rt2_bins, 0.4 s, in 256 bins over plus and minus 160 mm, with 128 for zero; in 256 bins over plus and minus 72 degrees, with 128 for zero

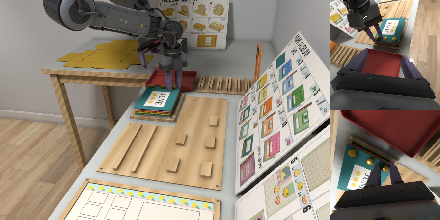R 329 -98 50, 0 0 -100, 100 1 0, 28. L 325 58 107, -14 -82 -55, -82 41 -40, 94. Base. Camera -50 -876 463, 34 79 -52, 90 -43 -5

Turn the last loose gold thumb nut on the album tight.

0 126 127 128 128 129 219 180 128 128 128 128 128 128 0 128 128 128
